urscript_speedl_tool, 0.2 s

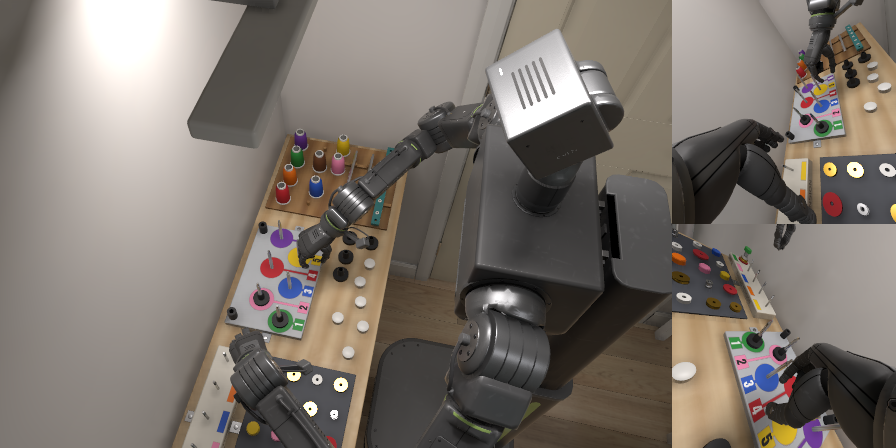R -49 1095 623, -1 100 0, -93 -1 -36, 17, tips 13 19 104, 13 60 105, 5 37 63, -8 34 55, -18 33 50. L -144 1005 354, 0 100 0, 39 0 -92, 81, tips 13 10 103, 18 -89 104, 3 -89 105, -11 -90 102, -24 -88 86. Base. Camera 1201, 0 83 56, 100 0 0

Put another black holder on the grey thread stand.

speedl(in_tool([-0.002, -0.173, 0.110, 0.00, 0.01, 0.18]), a=5) # right
rq_move(201) # right
set_thumb([0.000, 0.000, 0.000]) # right
set_index([0.000, 0.000, 0.000]) # right
set_middle([0.000, 0.000, 0.000]) # right
set_ring([0.000, 0.000, 0.000]) # right
set_little([0.000, 0.000, 0.000]) # right
speedl(in_tool([0.000, 0.000, 0.000, 0.00, 0.00, 0.00]), a=5) # left
rq_move(0) # left
set_thumb([0.000, 0.000, 0.000]) # left
set_index([0.000, 0.000, 0.000]) # left
set_middle([0.000, 0.000, 0.000]) # left
set_ring([0.000, 0.000, 0.000]) # left
set_little([0.000, 0.000, 0.000]) # left
set_base([0.000, 0.000, 0.00])
